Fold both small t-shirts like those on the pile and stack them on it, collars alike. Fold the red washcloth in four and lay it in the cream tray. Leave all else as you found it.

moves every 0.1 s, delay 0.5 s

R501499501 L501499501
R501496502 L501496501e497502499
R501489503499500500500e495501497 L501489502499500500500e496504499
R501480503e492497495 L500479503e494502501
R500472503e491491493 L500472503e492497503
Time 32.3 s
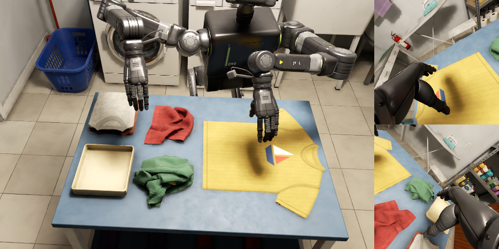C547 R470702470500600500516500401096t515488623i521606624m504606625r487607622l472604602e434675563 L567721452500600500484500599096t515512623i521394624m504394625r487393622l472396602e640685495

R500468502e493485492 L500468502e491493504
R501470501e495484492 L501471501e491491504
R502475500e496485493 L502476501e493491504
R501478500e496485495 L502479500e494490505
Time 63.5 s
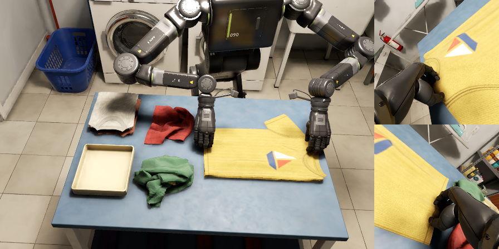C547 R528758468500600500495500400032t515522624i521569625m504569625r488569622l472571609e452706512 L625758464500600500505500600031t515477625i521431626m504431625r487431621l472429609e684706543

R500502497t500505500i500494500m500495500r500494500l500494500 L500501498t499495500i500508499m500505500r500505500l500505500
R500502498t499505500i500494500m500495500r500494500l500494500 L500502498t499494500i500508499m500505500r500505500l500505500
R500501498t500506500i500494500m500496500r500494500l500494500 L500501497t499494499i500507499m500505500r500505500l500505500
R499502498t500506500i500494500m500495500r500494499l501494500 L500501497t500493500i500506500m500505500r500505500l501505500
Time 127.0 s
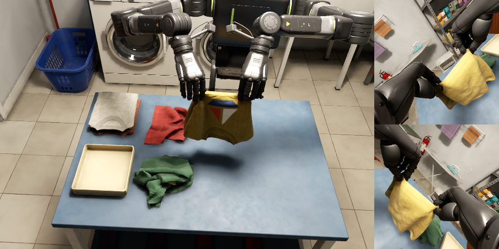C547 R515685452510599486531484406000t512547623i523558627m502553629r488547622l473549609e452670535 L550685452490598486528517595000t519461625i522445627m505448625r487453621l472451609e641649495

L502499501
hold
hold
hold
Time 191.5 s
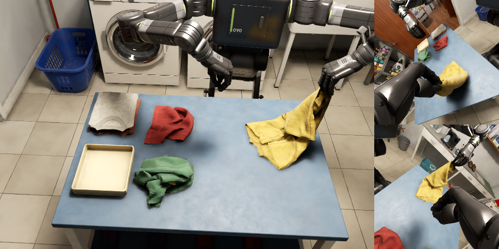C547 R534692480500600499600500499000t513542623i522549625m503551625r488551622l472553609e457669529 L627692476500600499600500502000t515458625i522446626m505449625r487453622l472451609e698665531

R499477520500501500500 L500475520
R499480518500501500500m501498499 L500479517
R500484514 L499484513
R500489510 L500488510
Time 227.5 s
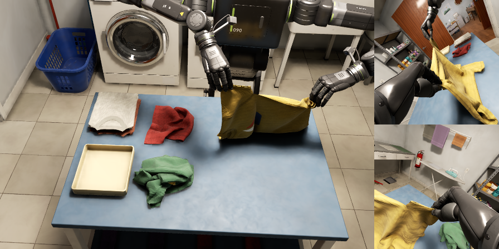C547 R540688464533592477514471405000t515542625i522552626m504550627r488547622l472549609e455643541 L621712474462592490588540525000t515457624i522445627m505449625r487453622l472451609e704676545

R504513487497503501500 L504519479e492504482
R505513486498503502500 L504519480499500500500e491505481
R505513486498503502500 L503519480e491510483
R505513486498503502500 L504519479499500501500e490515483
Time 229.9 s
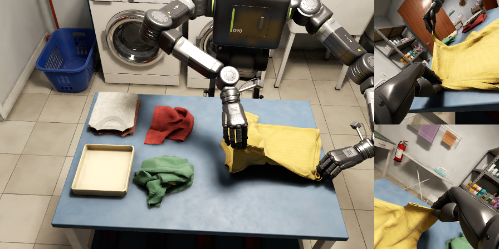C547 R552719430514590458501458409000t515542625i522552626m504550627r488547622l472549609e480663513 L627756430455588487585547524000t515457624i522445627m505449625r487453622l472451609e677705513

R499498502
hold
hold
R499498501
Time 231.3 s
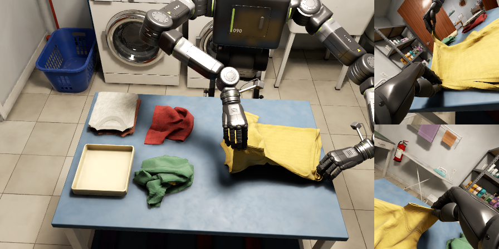C547 R551720429514589457501457410000t515542625i522552626m504550627r488547622l472549609e480664513 L628756430455588487585547524000t515457624i522445627m505449625r487453622l472451609e676706513

R496515486495503501500 L498498500
R495515485495502501500 L498499501
R495516486495502501500 L497499501
R495515486495503501500
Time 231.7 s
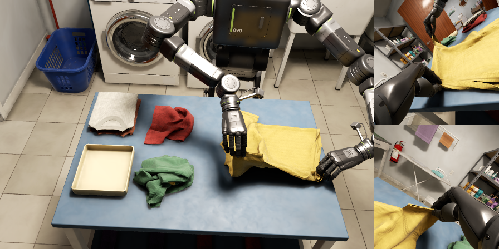C547 R550725424512587452499452412000t515542625i522552626m504550627r488547622l472549609e483669511 L627756430455588487585547524000t515457624i522445627m505449625r487453622l472451609e676706513

R495515486495503501500 L497498501
R495515486496503501500
R495516487496503501500e515516496 L497498501
R494516487496504501500
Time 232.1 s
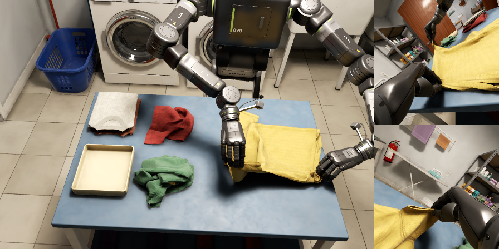C547 R549731417509584446497446416000t515542625i522552626m504550627r488547622l472549609e486676509 L627756430455588487585547524000t515457624i522445627m505449625r487453622l472451609e676706513

R494515487495503502500 L497498501
R493516488496503502500 L497498501
R492516489495504501500 L496498501
R491516490495504500500 L495499501
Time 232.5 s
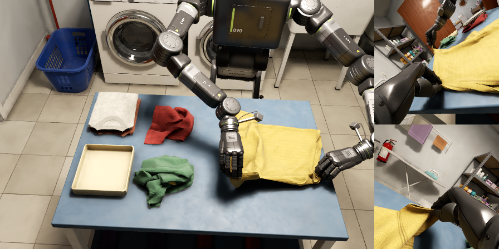C547 R547737411505581442495442419000t515542625i522552626m504550627r488547622l472549609e491683508 L626756430455588487585547524000t515457624i522445627m505449625r487453622l472451609e676706513

R489517490495504500500 L495499502
R488516491496504501500 L495498502
R488514494496504501500 L496498502
R489511496496503500500 L496498501
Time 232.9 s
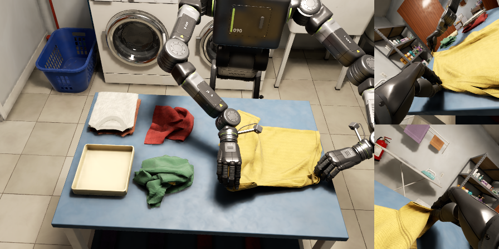C547 R545744405501577437492437423000t515542625i522552626m504550627r488547622l472549609e496690507 L625755430455588487585547524000t515457624i522445627m505449625r487453622l472451609e676706513

R491508497497503500500e510508501 L496498501
R493505498 L497498501
R495502499
hold
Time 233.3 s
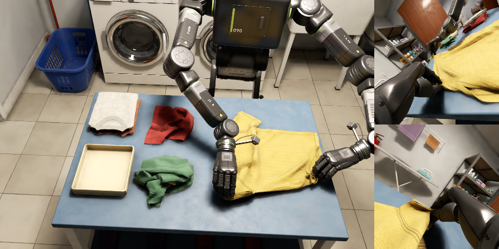C547 R541750402497574433489433427000t515542625i522552626m504550627r488547622l472549609e501697508 L623755430455588487585547524000t515457624i522445627m505449625r487453622l472451609e676706513

hold
R499498501
hold
Lt506461476i497525488m500510494r500497500l500498501
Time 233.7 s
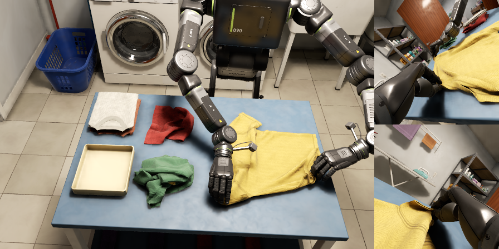C547 R538754400495572431487431429000t515542625i522552626m504550627r488547622l472549609e503700508 L622755430455588487585547524000t515457624i522445627m505448625r487453622l472451609e675706513

L500497501t502483490i498508495m499498497r500492500l498490501
Lt500512500i499489499m499483500r499478500l499479501
Lt500524501i500482500m500481500r499477500l500478500
Lt501527501i500482499m500483500r500484500l501486499
Lt500515500i500491499m500492500r501492500l502493499
Lt500504500m500498500
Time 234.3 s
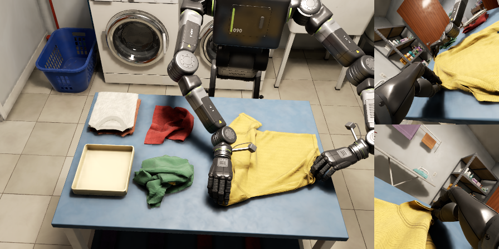C547 R538754400495572431487431429000t515542625i522552626m504550627r488547622l472549609e503700508 L622755430455588487585547524000t515456624i521444627m504446625r487450622l472448610e675706512

Li500501500m500501500
hold
hold
hold
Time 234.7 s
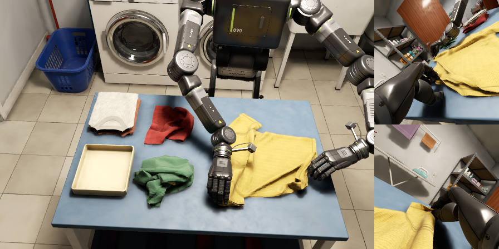C547 R538754400495572431487431429000t515542625i522552626m504550627r488547622l472549609e503700508 L622755430455588487585547524039t515480624i521426625m504426625r487428622l472426610e675706513

hold
hold
hold
hold
L499498502
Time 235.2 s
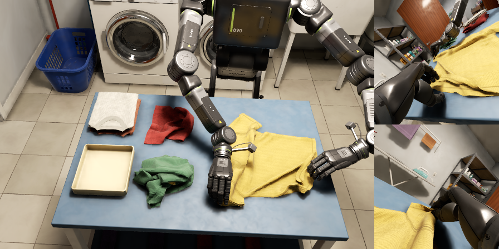C547 R538754400495572431487431429000t515542625i522552626m504550627r488547622l472549609e503700508 L622755430455588487585547524038t515480624i521427625m504426625r488426622l473425610e675706513

hold
L500498502
hold
L499498501
hold
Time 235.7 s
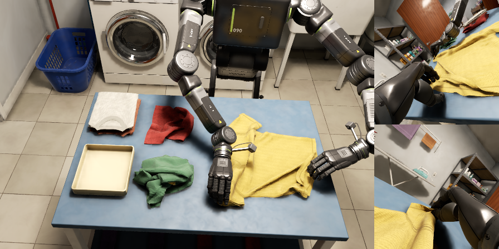C547 R538754400495572431487431429000t515542625i522552626m504550627r488547622l472549609e503700508 L622755430455588487585547524038t515480624i521427625m504427625r488426622l473425610e675706513

hold
L500495501500499499500
L502490501500498498500
L504485501501497496500
L505481502502495495500
L505477501503492493500
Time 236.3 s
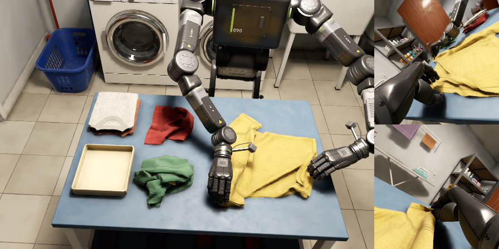C547 R538754400495572431487431429000t515542625i522552626m504550627r488547622l472549609e503700508 L622755430455588487585547524038t515480624i521427625m504427625r488426622l473425610e676706513

L503475501503489491500
L500475500503487491500
L498478499504486491500
L498481498505485492500
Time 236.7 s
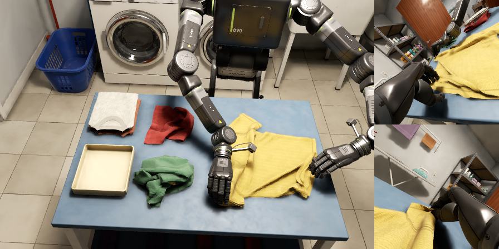C547 R538754400495572431487431429000t515542625i522552626m504550627r488547622l472549609e503700508 L624750430459590487586543528038t515480624i521427625m504427625r488426622l473425610e679703514

L498483496505485492500
L498486495505484493500
L498489494504484494500
L498491495503486496500
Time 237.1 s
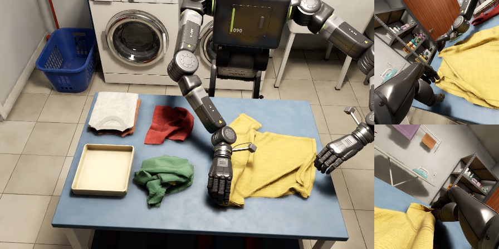C547 R538754400495572431487431429000t515542625i522552626m504550627r488547622l472549609e503700508 L625742429473595486584531544038t515480624i521427625m504427625r488426622l473425610e685694517

L498494496503488497500
L498496497503491498500
L498498498502493498500
L499498499
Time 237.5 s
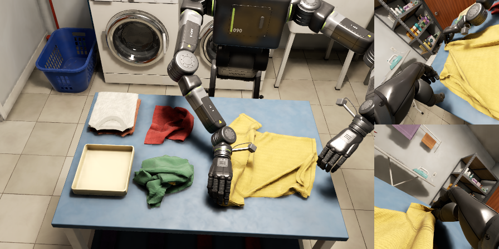C547 R538754400495572431487431429000t515542625i522552626m504550627r488547622l472549609e503700508 L625737427486598487574519564038t515480624i521427625m504427625r488426622l473425610e686687516

hold
hold
hold
L497499500501498499500t500498500r500502500l500501500
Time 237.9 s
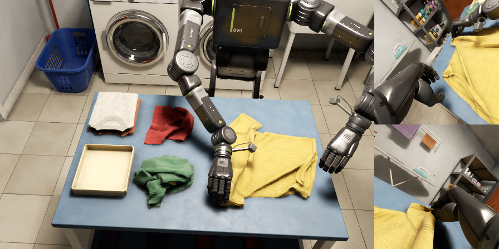C547 R538754400495572431487431429000t515542625i522552626m504550627r488547622l472549609e503700508 L625736425490599489567515573038t515480624i521427625m504427625r488426622l473425610e685684515

L494499498501496499500t501490499i500504500m500502500
L491499496502493498500t500497500i499500500m500501500
L489500494503491498500t500491498i500505499m500503499e489493488
L486503492504488497500t499504500i500499500m500501500
L484504489504486497500i500499501
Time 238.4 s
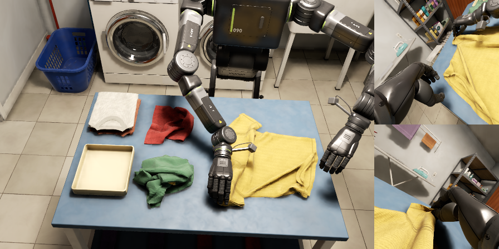C547 R538754400495572431487431429000t515542625i522552626m504550627r488547622l472549609e503700508 L625736425491599490565514575037t515479624i521427625m504427625r488427622l473425610e685684514

L482506488504485497500t500506501i500498501
L482507488504484497500
L483510489504484498500
L484510490503485498500
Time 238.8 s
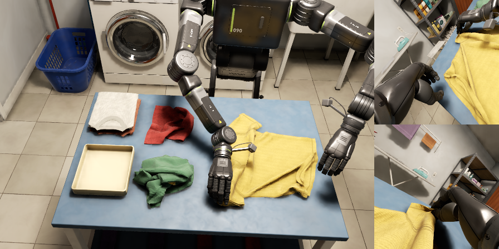C547 R538754400495572431487431429000t515542625i522552626m504550627r488547622l472549609e503700508 L622737423494600493557509581027t515472623i521430625m504429625r488428622l473426610e681682510

L484512490502486499500
L484513490501486499500
L485515491500487500500
L487516492499488500500
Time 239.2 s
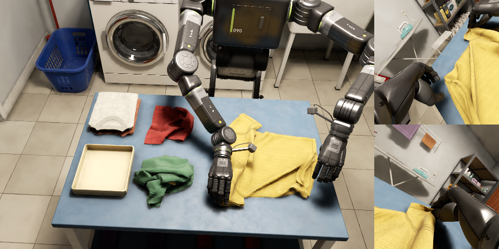C547 R538754400495572431487431429000t515542625i522552626m504550627r488547622l472549609e503700508 L615741417499600499537502593034t515478624i521428626m504429625r488428622l473426610e673681503

L490518495499491500500e482507492
L493519497500494500500
L496518499
L498516501
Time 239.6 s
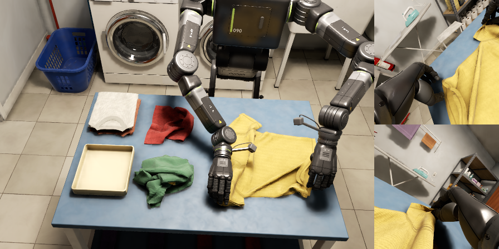C547 R538754400495572431487431429000t515542625i522552626m504550627r488547622l472549609e503700508 L609747413500600500519500598034t515478624i521428626m504429625r488428622l473426610e664683498

L500511501
L500508501
hold
L499500501
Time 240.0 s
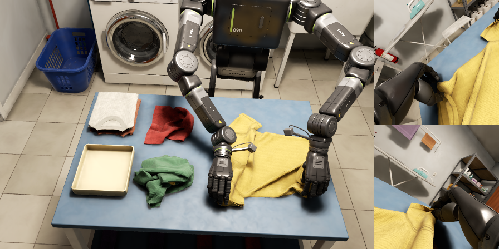C547 R538754400495572431487431429000t515542625i522552626m504550627r488547622l472549609e503700508 L606754412499600500512500599034t515478624i521428626m504429625r488428622l473426610e658687496

hold
hold
hold
Lt500495500i500506500m500505500r500506500l500504500
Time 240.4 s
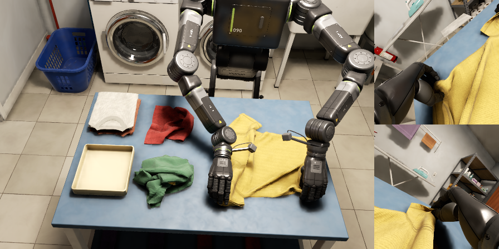C547 R538754400495572431487431429000t515542625i522552626m504550627r488547622l472549609e503700508 L607757412500600500512500599034t515478624i521428626m504429625r488428622l473426610e658689496

hold
Lt500495500i500506500m500505500r500506500l500504500
Lt500496500i500506500m500505500r500506500l500505500
Lt500496500i500506500m500505500r500506500l500505500
Lt500496500i500506500m500505500r500506500l500505500
Lt500496500i500506500m500505500r500506500l500506500
Lt500496500i500506500m500505500r500506500l500506500
